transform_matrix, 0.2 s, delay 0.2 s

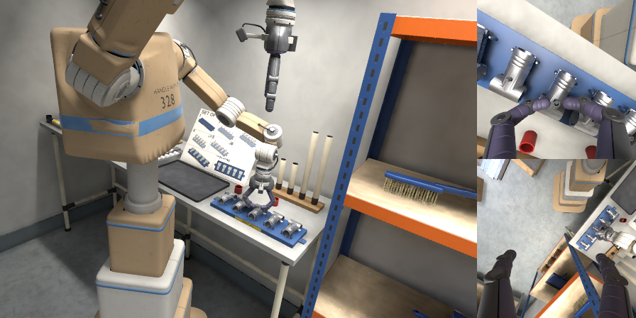R 364 -189 541, 0 0 -100, 0 100 0, 126, tips 0 -74 146, 0 74 147. L 403 137 47, 0 0 -100, -100 3 0, 17, tips 0 17 130, 0 -16 131. Base. Camera 324 -867 670, -2 92 -39, 99 6 10
right matrix: -1.000 0.000 -0.001 0.364 0.000 1.000 0.000 -0.189 0.001 0.000 -1.000 0.541; gripper: 0.126; thumb: 0.000 -0.074 0.146; index: 0.000 0.074 0.147
left matrix: -0.030 -1.000 -0.002 0.403 -1.000 0.030 -0.002 0.137 0.003 0.002 -1.000 0.047; gripper: 0.017; thumb: 0.000 0.017 0.130; index: 0.000 -0.016 0.131
base: 0.000 0.000 0.000

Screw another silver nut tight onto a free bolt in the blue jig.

right matrix: -1.000 0.000 -0.001 0.364 0.000 1.000 -0.001 -0.189 0.001 -0.001 -1.000 0.541
left matrix: -0.434 -0.901 -0.005 0.403 -0.901 0.434 -0.001 0.137 0.002 0.004 -1.000 0.048; gripper: 0.004; thumb: 0.000 0.012 0.130; index: 0.000 -0.010 0.131
